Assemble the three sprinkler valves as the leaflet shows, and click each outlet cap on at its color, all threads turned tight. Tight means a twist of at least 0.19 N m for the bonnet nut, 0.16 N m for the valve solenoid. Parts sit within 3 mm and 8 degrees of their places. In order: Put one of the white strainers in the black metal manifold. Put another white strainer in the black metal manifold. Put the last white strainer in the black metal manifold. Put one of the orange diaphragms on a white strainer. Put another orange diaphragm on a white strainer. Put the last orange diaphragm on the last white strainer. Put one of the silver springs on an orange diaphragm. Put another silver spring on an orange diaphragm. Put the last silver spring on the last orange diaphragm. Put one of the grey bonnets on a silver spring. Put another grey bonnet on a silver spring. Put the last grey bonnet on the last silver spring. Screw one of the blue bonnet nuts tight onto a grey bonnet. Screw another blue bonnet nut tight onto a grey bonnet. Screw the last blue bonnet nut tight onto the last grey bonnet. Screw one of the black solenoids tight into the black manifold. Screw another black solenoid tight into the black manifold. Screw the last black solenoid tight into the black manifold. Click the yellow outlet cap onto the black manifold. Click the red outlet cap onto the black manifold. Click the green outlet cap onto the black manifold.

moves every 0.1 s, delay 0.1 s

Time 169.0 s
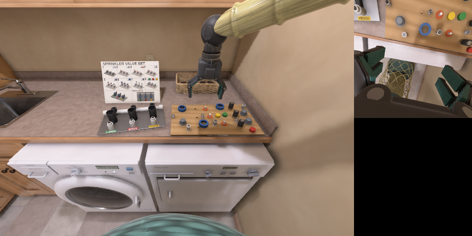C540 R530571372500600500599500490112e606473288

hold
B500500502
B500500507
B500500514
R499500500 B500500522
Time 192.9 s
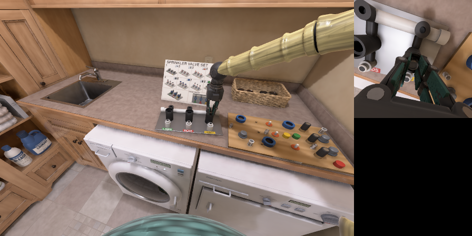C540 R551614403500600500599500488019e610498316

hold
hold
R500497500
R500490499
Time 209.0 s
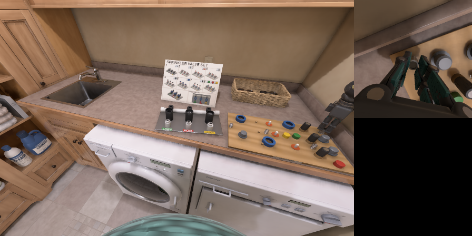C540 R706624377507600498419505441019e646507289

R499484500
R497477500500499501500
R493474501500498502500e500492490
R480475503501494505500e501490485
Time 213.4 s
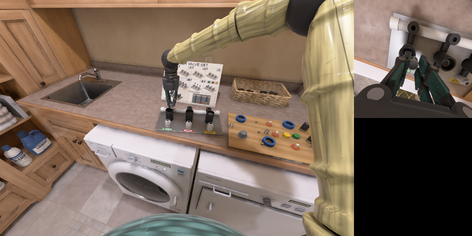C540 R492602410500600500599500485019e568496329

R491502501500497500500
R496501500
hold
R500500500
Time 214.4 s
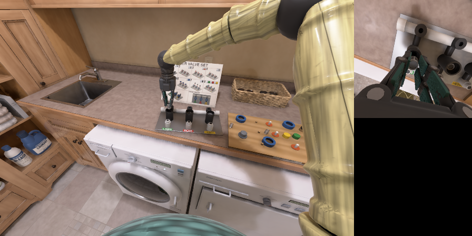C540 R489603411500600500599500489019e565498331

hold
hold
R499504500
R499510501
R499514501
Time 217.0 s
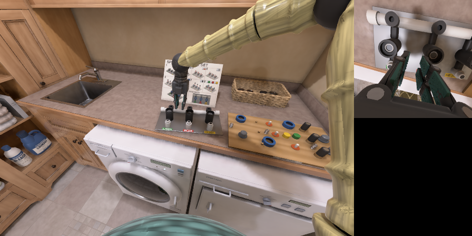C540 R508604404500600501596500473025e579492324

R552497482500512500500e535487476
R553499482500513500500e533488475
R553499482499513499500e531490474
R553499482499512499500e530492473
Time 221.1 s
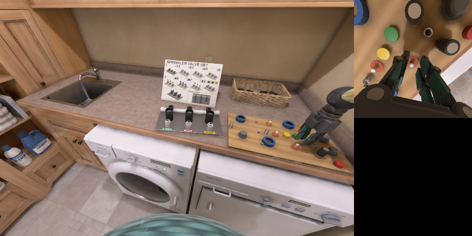C540 R655620352500600499510499400025e648491257

R501510499
R501514499
R500515500e505507505
R499512500
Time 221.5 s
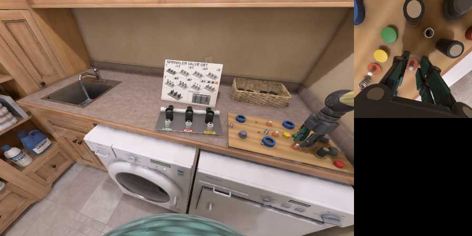C540 R656624352500600499510499400025e649492258

R499507500
R499502500501500500500
hold
hold
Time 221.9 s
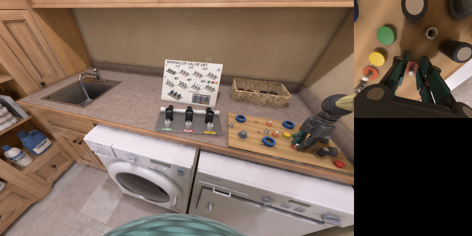C540 R656628352500600500510500400025e650494260

R500500500500500500475
R500500500
hold
hold
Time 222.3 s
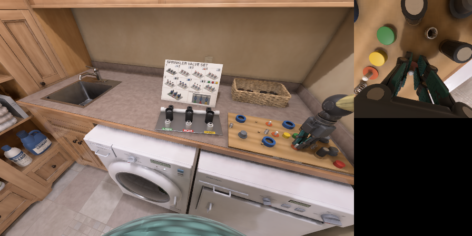C540 R656628352500600500510500400011e650494260

hold
hold
R499492500
R499484500
R498477500
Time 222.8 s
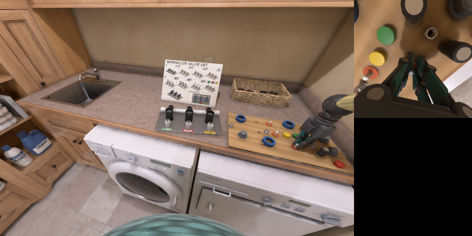C540 R656627352500600500510500400011e650493259

R494474501500499500500e495492490
R484475507500496500500e494492495
R472478512499492500500e491491503
R461481517499489500500e488491511
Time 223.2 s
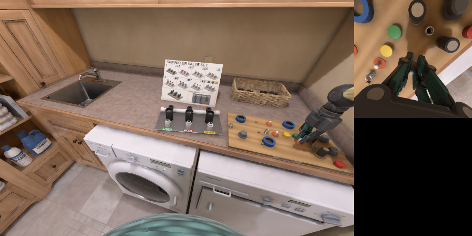C540 R651616354500600500514501401011e646488257

R453484519500487500500e488493514
R451488519500486500500e488494517
R451490519500486501500e488495519
R450491521500486501500e487496521
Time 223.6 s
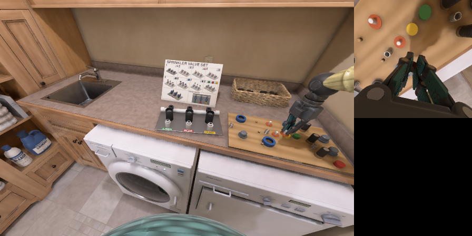C540 R635610361501600500530499405011e642486262

R449491522500486501500e486497523
R449492521500486501500e485498524
R450492521501486501500e485499524
R450493521501486501500e484499525
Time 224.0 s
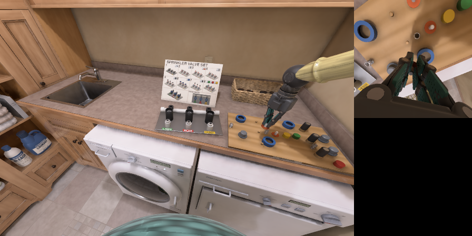C540 R610606372501600499552499415011e633483275

R450494521500485501500e483500526
R450495521500485501500e482501527
R450495521501486501500e481502527
R450495521501486500500e480502527
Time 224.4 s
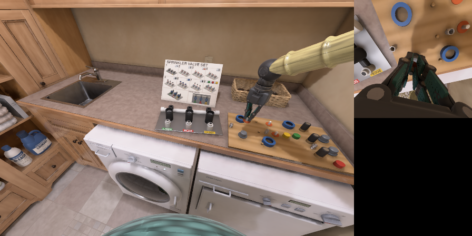C540 R589604381500600499569499428011e624483287

R450496521501486500500e478504528
R450497522500486501500e477505528
R450498522500486501500e476505528
R450498521500486501500e476506528
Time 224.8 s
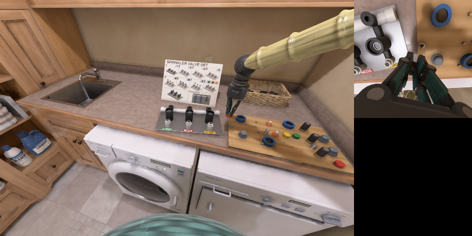C540 R570602389501600500582499442011e616484296

R450498521501486501500e475507528
R450499521501486501500e474509527
R450500521501486500500e473510527
R452502520500486500500
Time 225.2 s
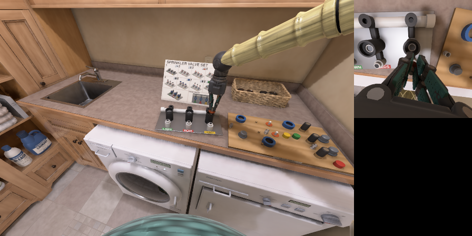C540 R548601398500600500592500461011e604487309

R454503519500487501500
R460505517501488501500
R466506514501490501500e480512519
R474509511501493501500e486513516
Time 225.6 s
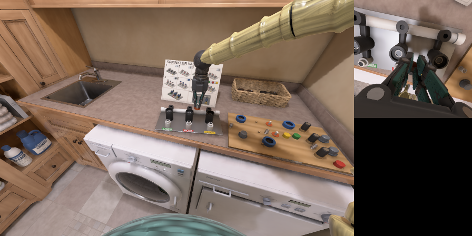C540 R527603408500600500598500482011e590494322

R482511508500495500500e489510513
R490510504500497500500e494507509
R495507502
R499504500
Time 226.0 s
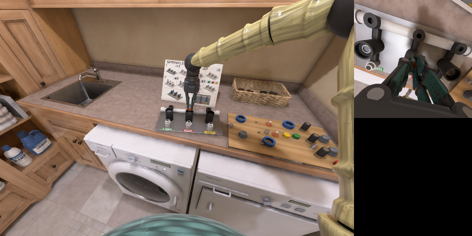C540 R520607411500600500599500488011e587497326

hold
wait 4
R500500500
R501501500
hold
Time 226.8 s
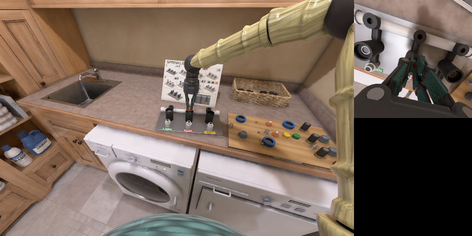C540 R520608411500600500599500488011e587497326

hold
R499499500
R499500499
R499504499
R500508499
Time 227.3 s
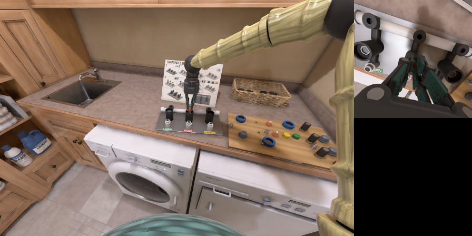C540 R520608411500600500599500488011e587497327

R500510500
R500510500
R500508500
R500505500
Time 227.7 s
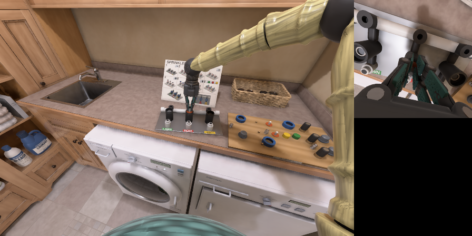C540 R520613411500600500599500488011e586499328

hold
R499501499
hold
hold
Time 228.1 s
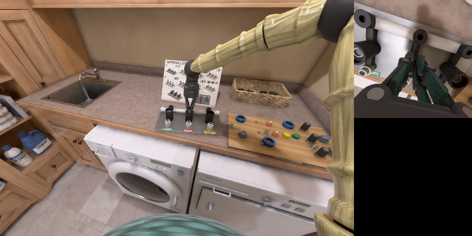C540 R520614411500600500599500488011e586499328

R500499500500499500510
hold
hold
hold
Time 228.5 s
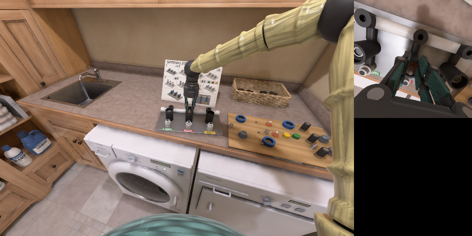C540 R520614411500600500599500489021e586499328

R500499500
R500493500
R500486499
R503480499e506494492
R508478499500500500505e511493490
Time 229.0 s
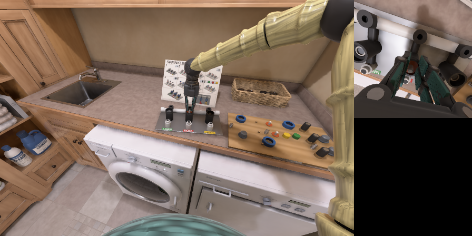C540 R520610410500600500599500489021e587497326

R522481498e518493488
R536486497e526494485
R546492496e533498484
R551497495e535500483
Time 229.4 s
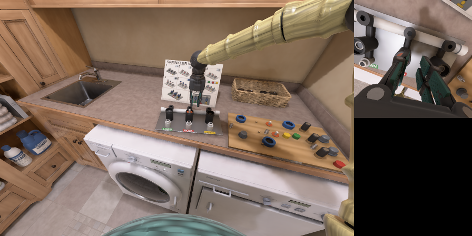C540 R529603410500600500599500489026e594495322

R553500496e535501483
R552501496e534503483
R552501495e533504483
R552503495e532505482
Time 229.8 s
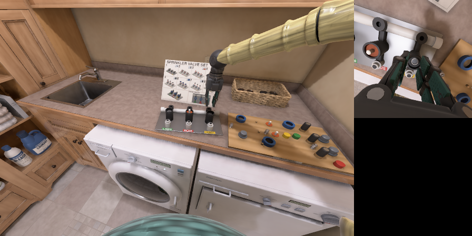C540 R552602408500600500599500489026e609495314

R553503495e531506482
R552504495500501500500e530507482
R552504495e529507483
R551505496500500499500e527509484
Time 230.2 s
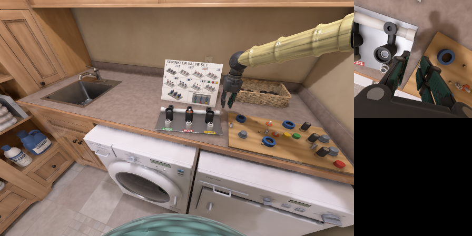C540 R575603405499600500599501488026e623498306

R551506496e526510484
R550507495e525511484
R551506495e525511484
R551507496e524512484
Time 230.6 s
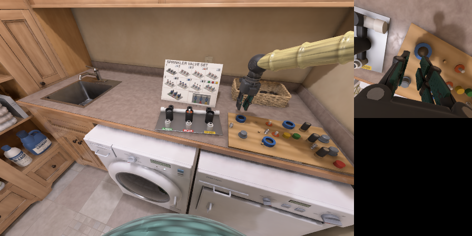C540 R597606403500600500599500488026e635503299

R551508496e522513485
R551509495e521513486
R549509496e519513487
R545510496e517513489
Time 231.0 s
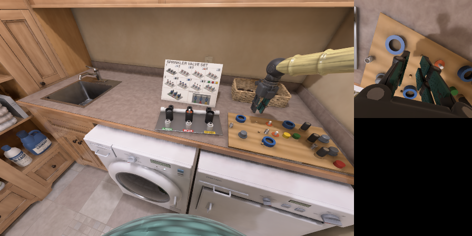C540 R622610401500600500599500488026e647510291

R538512496
R532513497
R523514498
R515514499
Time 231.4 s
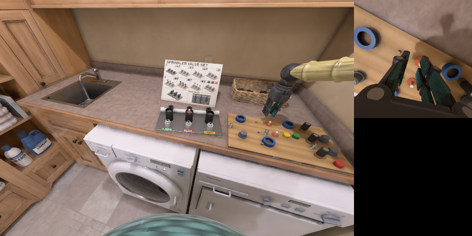C540 R638616399500600500599500488026e652515288

R508512499
R503508499
hold
hold
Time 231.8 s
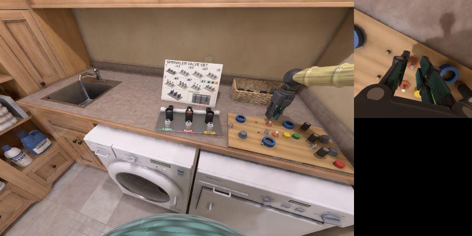C540 R642621399500600500599500488026e653517289

hold
hold
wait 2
R498499500
hold
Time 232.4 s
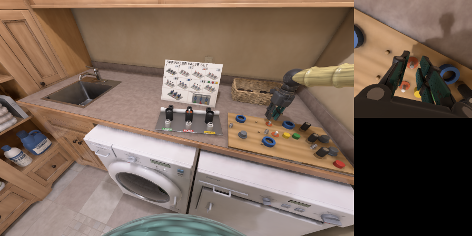C540 R642621399500600500599500488026e653517289

hold
hold
R500505499
R501511499e504508500
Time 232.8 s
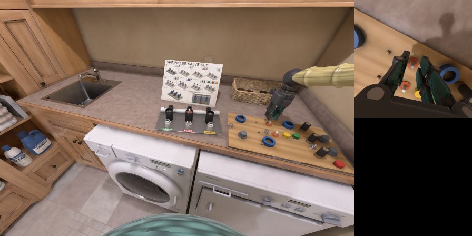C540 R642621399500600500599500488026e653517289

R501515499
R501515500
R500511500
R499507499
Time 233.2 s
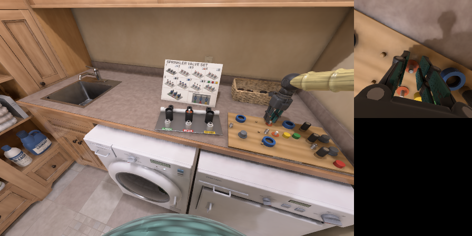C540 R642627399500600500599500488026e654519290

R499503499
hold
R500500500500500500474
hold
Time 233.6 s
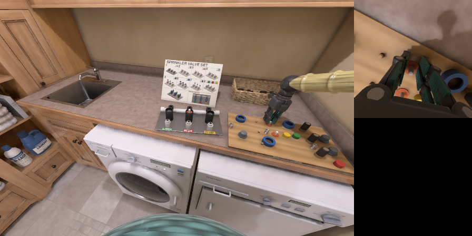C540 R642628399500600500599500488026e654520291

R499499500
hold
hold
hold
R499492500
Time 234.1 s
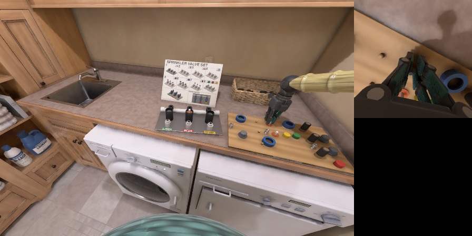C540 R642628399500600500599500488011e654520291

R499483500
R497475500
R493470500e499490493
R479471501500500500500
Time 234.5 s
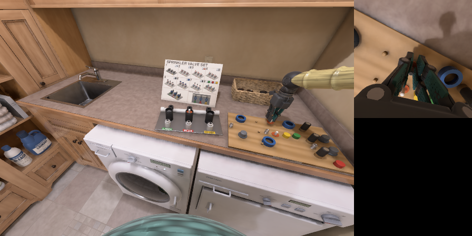C540 R642622399500600500599500488011e653517289

R465474502
R454480504
R448484504e482485511
R447487504e481487512
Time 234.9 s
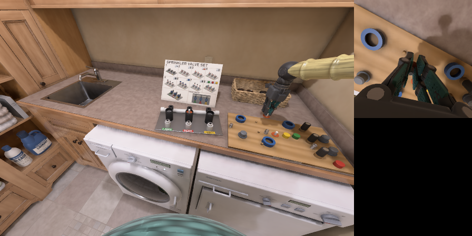C540 R629612400500600500599500488011e648511290

R447489504e479486513
R446490504e477486515
R444491504e476487516
R444491505e474488517
